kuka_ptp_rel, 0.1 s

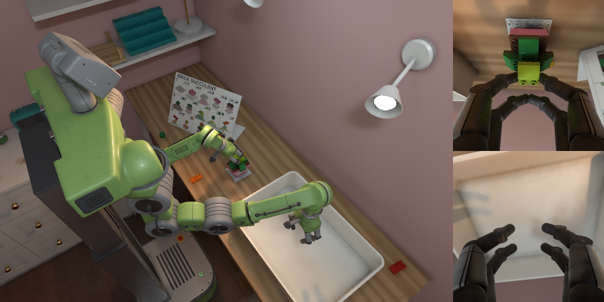R joints 30 -1 73 41 119 149 7, 482 -431 195, 0 0 -100, 14 99 0, 41, tips 18 -28 147, 18 29 147, -18 28 146, -18 -28 146. L joints -28 -13 32 99 132 105 80, 521 38 139, 56 -1 -83, 2 100 0, 25, tips 18 20 146, 18 -21 146, -18 -5 141, -18 5 141. Torso joints 722. Base. Camera 45 -675 1195, 32 55 -77, 84 -55 -4

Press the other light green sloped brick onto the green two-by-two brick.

L: PTP_REL {A1 -0.02, A2 0.02, A3 -0.54, A4 -0.21, A5 0.41, A6 -0.95, A7 0.64}
L: GRIP(10.1)
